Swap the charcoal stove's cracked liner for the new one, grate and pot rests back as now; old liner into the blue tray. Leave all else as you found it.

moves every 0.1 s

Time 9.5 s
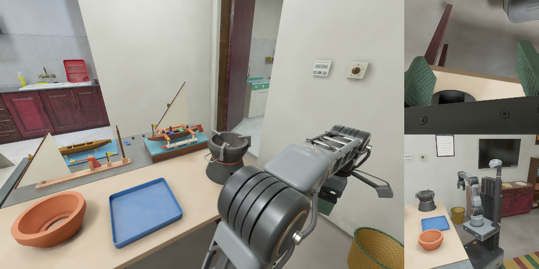C526 R589598340500600500440500420094e519550290 E447525

R499501499
R499499499
R499495499e505496504
R499489499e504490504
R499484499e504484504
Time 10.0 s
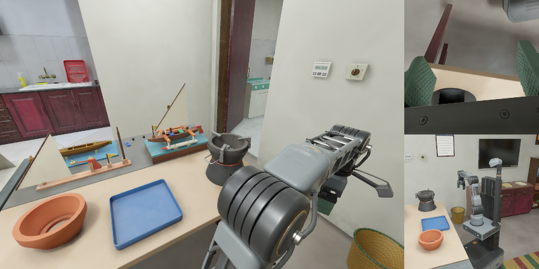C526 R589598340500600500440500420094e519550290 E447525

R499480499e505482504
R500474499e505480504
R500473499e505480504
R499476499e505480504
R499479499e504481504
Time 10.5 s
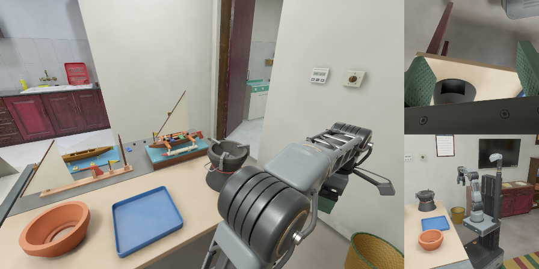C526 R589596340500600500440500420094e519551290 E447525

R499480499e505481504
R499480499e505481504
R499480499e505481504
R499479499e505481504
R499480499e505481504
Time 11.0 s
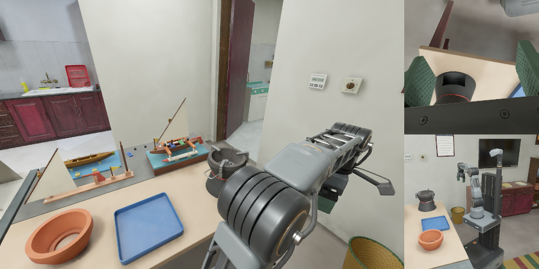C526 R589596340500600500440500420094e519551290 E447525

R499479499e505481504
R499481499e505481504
R499481499e505481504
R499479499e505481504
R499479499e505481504
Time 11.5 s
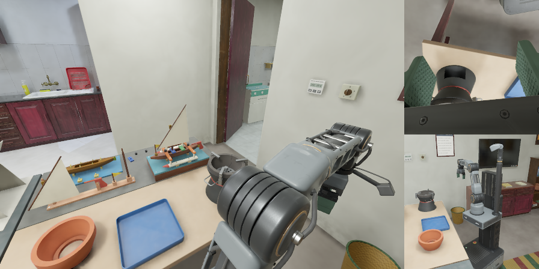C526 R589596340500600500440500420094e519551290 E447525

R499480499e505481504
R499480499e505481504
R499479499e505481504
R499481499e505481504
R500485499e505481504
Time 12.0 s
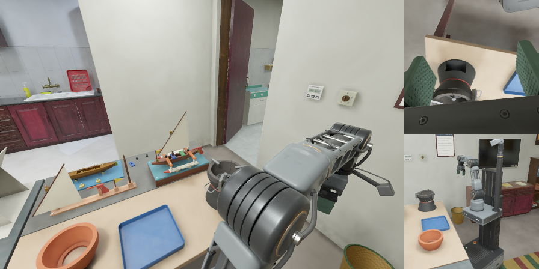C526 R589597340500600500440500420094e519551290 E447525

R500491499e505487504
hold
hold
hold
hold
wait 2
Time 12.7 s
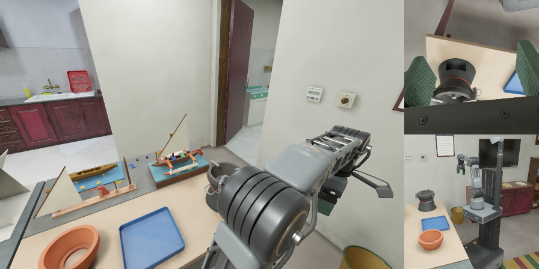C526 R589598340500600500440500420094e519550290 E447525

B500500495
B500500487
B500500476
R499500498 B500500467
B500500458
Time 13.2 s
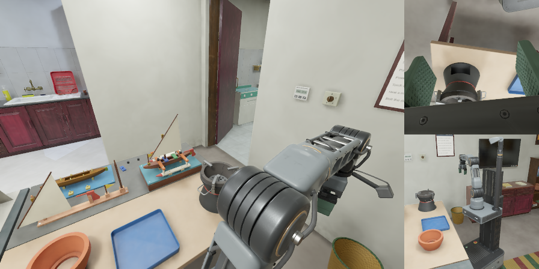C526 R589598340500600500440500420094e519550290 E447525

B500500451
B500500444
B500500437
R500500498 B500500431
B500500425
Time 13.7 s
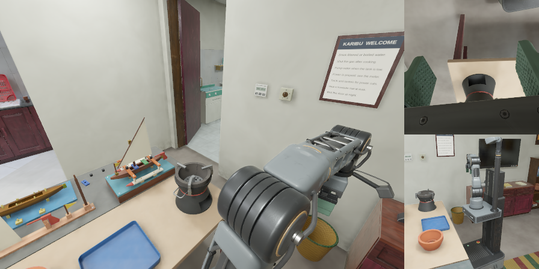C526 R590598339500600500440500420094e519550290 E447525

B500500421
B500500418
B500500416
B500500414
B500500414
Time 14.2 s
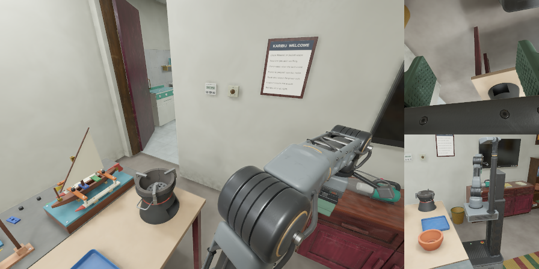C526 R590598339500600500440500420094e519550290 E447525

B500500415
B500500417
B500500419
B500500423
B500500427
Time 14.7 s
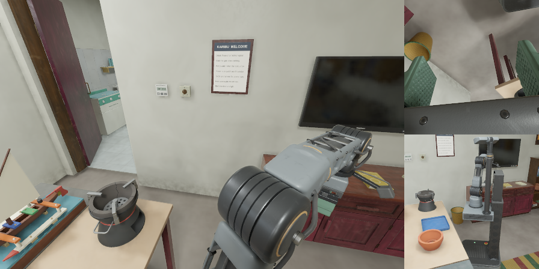C526 R590598339500600500440500420094e519550290 E447525

B500500433
B500500441
R499501499 B500500448
B500500455
B500500464
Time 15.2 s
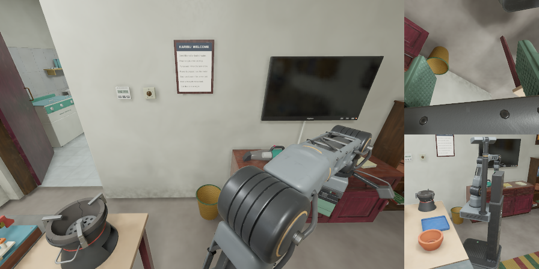C525 R590598340500600500440500420094e520550290 E447525

R499500499 B500500473
B500500480
R508504501
R502501500 B501500503
B505500515
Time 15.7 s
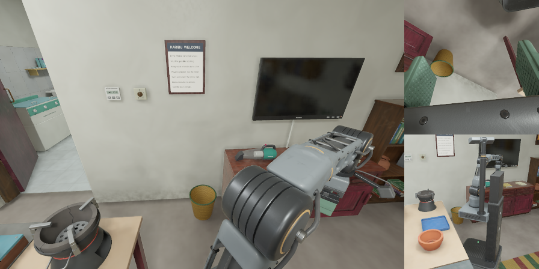C525 R592598341500600500440500420094e524550292 E447525

B509500528
R500501500 B514500541
R497500499 B517501552
B521501562
B524502570
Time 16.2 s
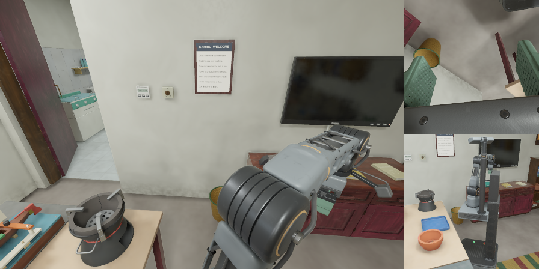C525 R589598340500600500440500420094e521550289 E447525

B527502575
B527502579
B527502579
B528502580
R499501500 B527502577
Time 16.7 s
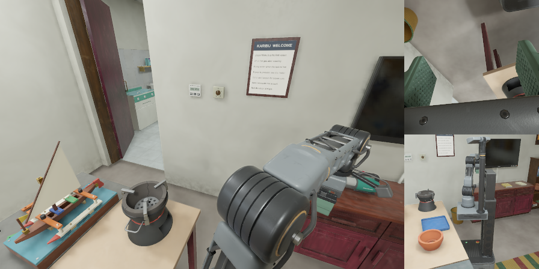C526 R589598340500600500440500420094e519549290 E447525

B525502572
B523502565
R501501497 B520501555
B516501544
B512501534
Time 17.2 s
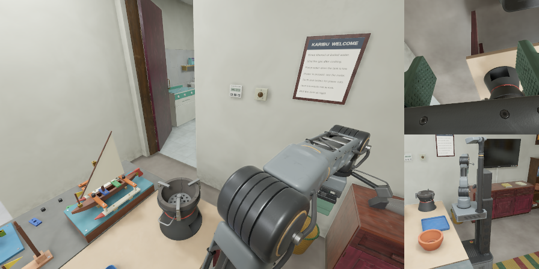C526 R589598340500600500440500420094e520550289 E447525

B508501523
hold
R501500497
hold
hold
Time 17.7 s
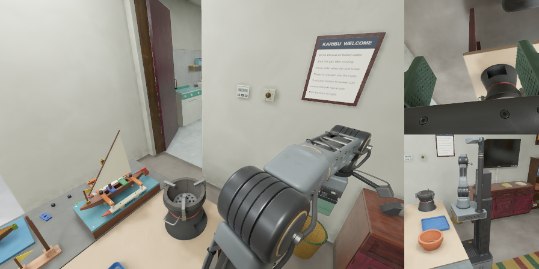C526 R589598340500600500440500420094e519550290 E447525

hold
hold
B500500500 E502501
E518512
E547531
E582554
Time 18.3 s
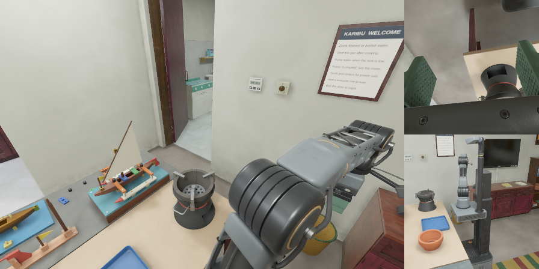C529 R600596330500600500432500427094e526548288 E453529

E612574
E629586
E630586
E614576
E583555
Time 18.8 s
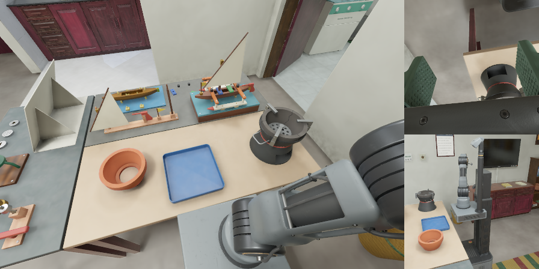C553 R642587255500600500402500481094e557539265 E489553

hold
hold
hold
hold
hold
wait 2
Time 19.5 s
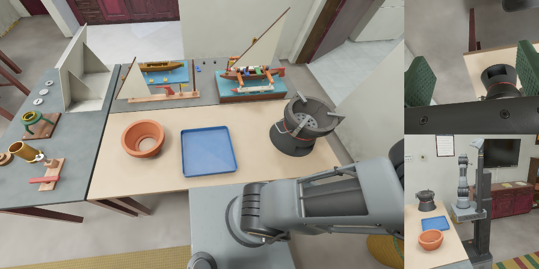C557 R644586240500600500400500492094e560538259 E495557

R499503508500497500476
R499505519500494500500
R500508535500490499500
R501511547500486499500
R501513555500483500500
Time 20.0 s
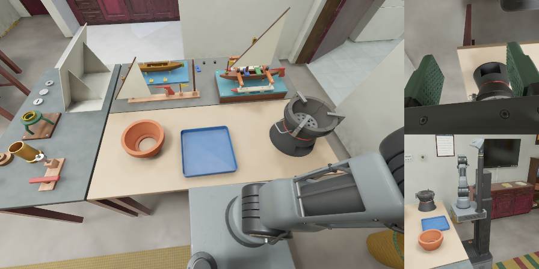C557 R645589253500600500402500478070e559537262 E495557

R501514556500483500500
R502514557501483500500
R501514556501482500500
R502513556501482500500
R501514556500483500500
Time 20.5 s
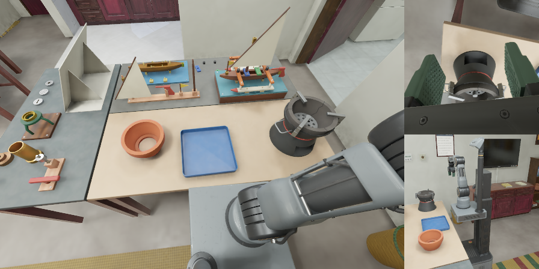C557 R646596282500600500414500449070e562538269 E495557

R501514557500483500500
R501514556501483500500
R502514557501482499500
R502514557501482499500
R501514556500483500500
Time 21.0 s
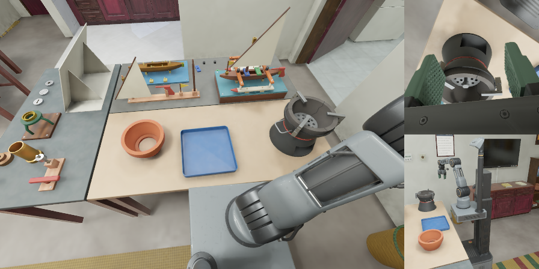C557 R648603312500600500434500425070e569542279 E495557

R501514555500483500500
R502514556501483500500
R502514556501483500500
R501514555501483500500
R501513552501484499500
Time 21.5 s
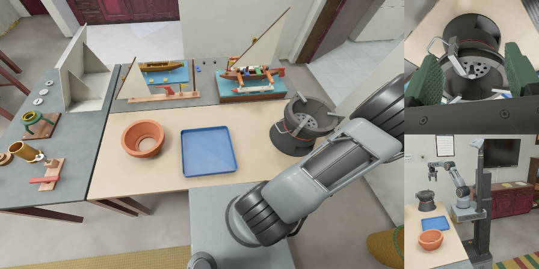C557 R649610341500600500460500408070e578553294 E495557

R501510540500487499500
R501507525500492500500
R500503511501496500500
R499501503
hold
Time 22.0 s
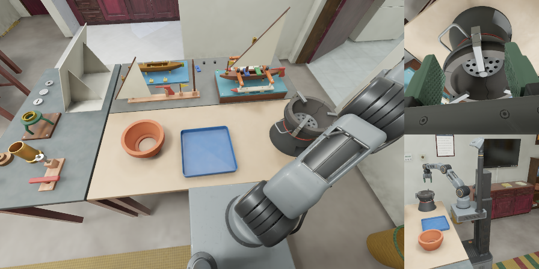C557 R650613354500600500473500404070e582560301 E495557

hold
hold
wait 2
R497501499
hold
R498500499
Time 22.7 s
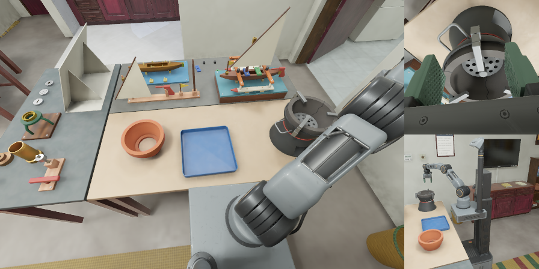C557 R650613354500600500473500404070e582560301 E495557

hold
hold
R494505500500500500466
R489512501
R482522502
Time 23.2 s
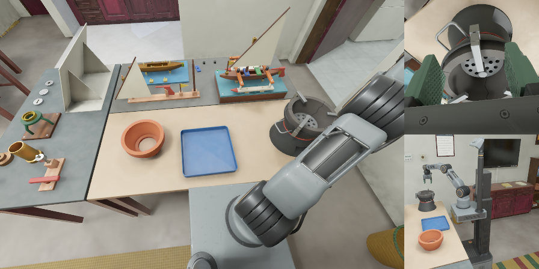C557 R648616354500600500473500404066e581559301 E495557

R479530503500499500500
R484533502
R491530501
R496525500
R498519500
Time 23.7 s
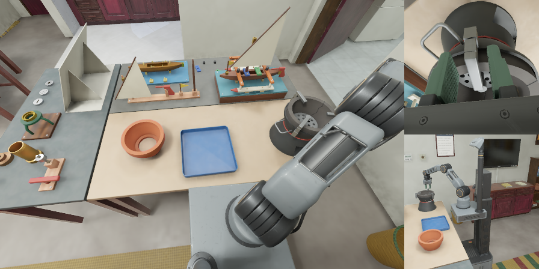C557 R642631355500600500474500403036e579558302 E495557

R498510499
hold
R499500499
hold
R499500500500500500464
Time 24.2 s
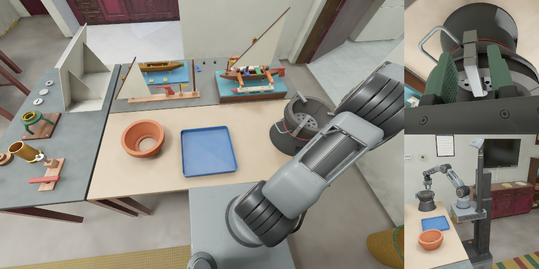C557 R642633355500600500474500403036e579558302 E495557

hold
hold
hold
hold
hold
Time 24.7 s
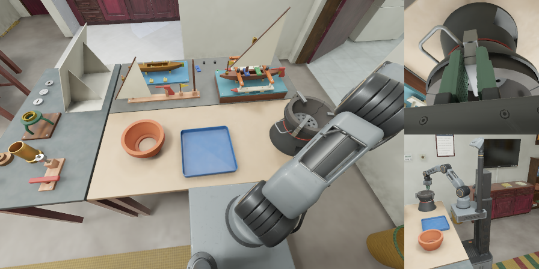C557 R642632355500600500474500403013e579558302 E495557

hold
hold
R499499499
R499492499
R499485499500501500500
R499480500500508499500
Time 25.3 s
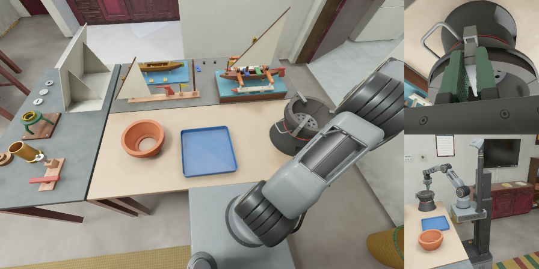C557 R642629355500600500473500404012e579557302 E495557

R499481500499517499500
R499487500500532500500
R499496500500545500500
R500500500500553500500
R500500500500554500500
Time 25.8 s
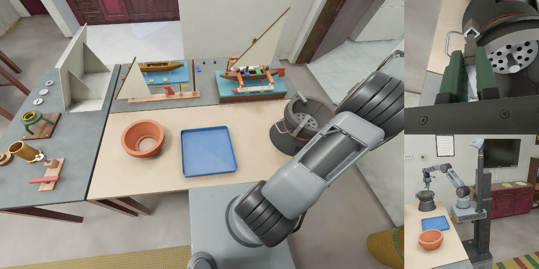C557 R643624356500600500417500445012e578557301 E495557

R499500500500553500500
R499500500500552500500
R499501500500547500500
R499500500501539500500
R499500499501524500500
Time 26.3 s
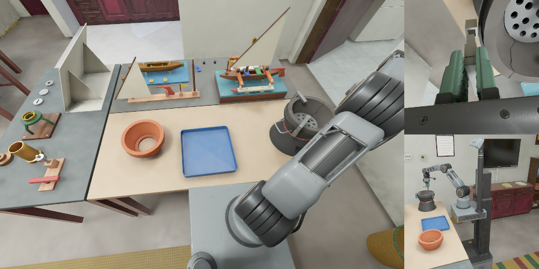C557 R643624356500600500403500523012e578557301 E495557

R499500499500509500500
hold
hold
R498503500
R498508500
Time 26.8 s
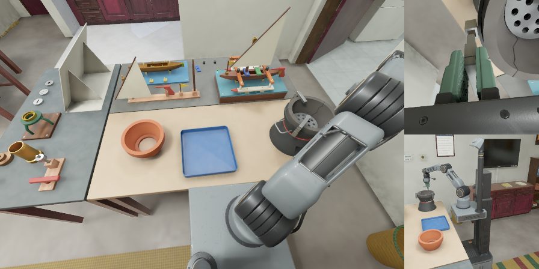C557 R643625356500600500403500526012e579557302 E495557

R498513500
R499515499
R499515499
R499514499
R498510499
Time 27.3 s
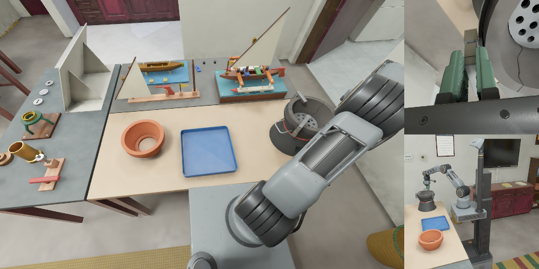C557 R643632356500600500403500526012e580559303 E495557

hold
hold
hold
R499502500500500500523
hold
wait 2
